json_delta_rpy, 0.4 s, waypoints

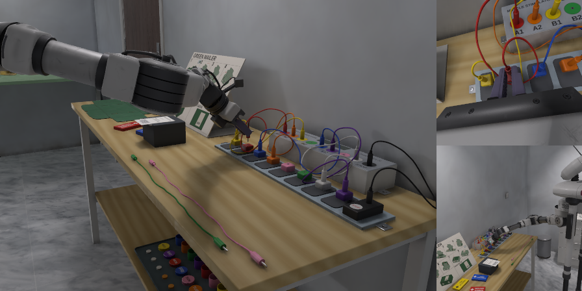R 846 287 72, 69 20 -70, 29 -96 1, 11. Base. Camera 536 -773 368, 20 93 -30, 98 -21 0

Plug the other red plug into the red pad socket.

{"arm": {"position": {"x": -0.3, "y": 0.1, "z": -21.6}, "grip": 0.00}, "base": {"forward": 0.6, "left": 0.1, "turn_left": 0.0}}
